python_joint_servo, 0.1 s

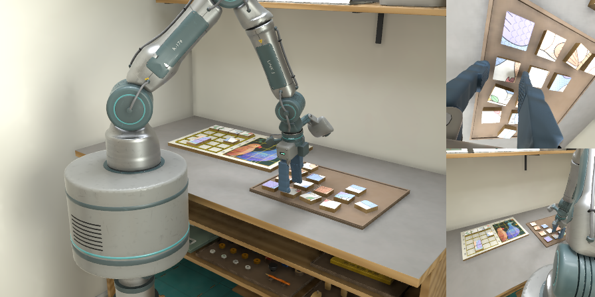R joints 49 36 121 30 16 18, 381 -345 50, 20 -2 -98, 98 -9 20, 56. Torso joints 211. Base. Camera -933 -968 652, 78 53 -33, 56 -83 0
arm.servo_j([0.848, 0.621, 2.119, 0.527, 0.285, 0.310])
arm.gripper.move(0.056)
torso.move(0.211)
base.move(0.000, 0.000, 0.000)

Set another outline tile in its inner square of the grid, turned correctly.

arm.servo_j([0.846, 0.637, 2.115, 0.542, 0.274, 0.306])
